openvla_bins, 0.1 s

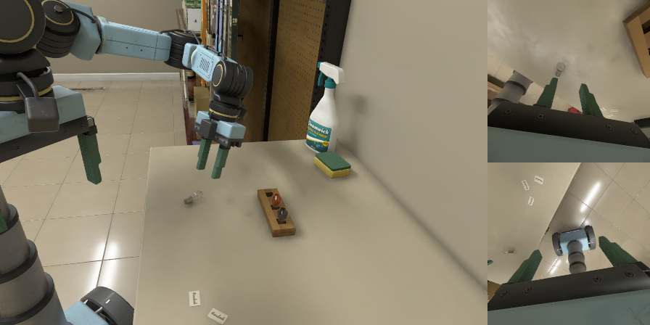R -240 39 411, -4 86 50, -56 40 -73, 110. L -80 14 767, -27 92 27, 72 38 -59, 43. Camera 492, 4 -86 -50

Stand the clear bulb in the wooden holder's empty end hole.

128 128 128 128 128 128 255 123 130 131 126 132 133 99
